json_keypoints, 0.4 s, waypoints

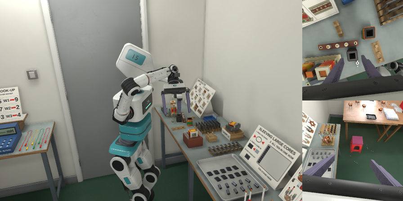R 429 -257 466, 27 -58 -77, -91 -42 0, 128. L 260 492 121, 0 0 -100, 35 -94 0, 63. Base. Camera 728 -1478 1060, -33 86 -38, 94 33 -5
{"right": {"points": [396.5, -187.5, 557.6, 495.9, -226.3, 465.5, 361.7, -288.7, 465.8]}, "left": {"points": [259.8, 491.7, 241.4, 274.6, 453.4, 121.3, 245.9, 531.1, 121.5]}, "base": [0.0, 0.0, 0.000]}

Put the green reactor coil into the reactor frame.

{"right": {"points": [396.6, -187.3, 558.3, 496.1, -226.0, 466.2, 361.9, -288.5, 466.4]}, "left": {"points": [296.7, 476.2, 285.0, 328.4, 449.7, 165.0, 265.1, 503.0, 165.0]}}
